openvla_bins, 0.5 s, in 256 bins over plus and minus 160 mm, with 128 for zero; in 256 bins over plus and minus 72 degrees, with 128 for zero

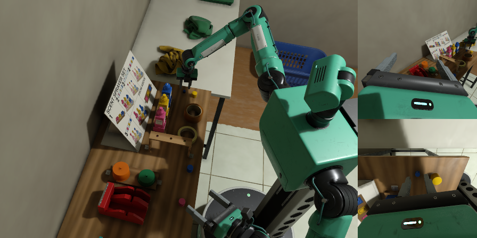R 34 -182 1883, -9 61 79, 100 4 8, 36. L 72 258 1052, -72 -51 47, 64 -24 73, 110. Camera 1426, 9 -60 -79

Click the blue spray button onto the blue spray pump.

127 135 137 128 129 129 84 128 128 128 128 128 128 255
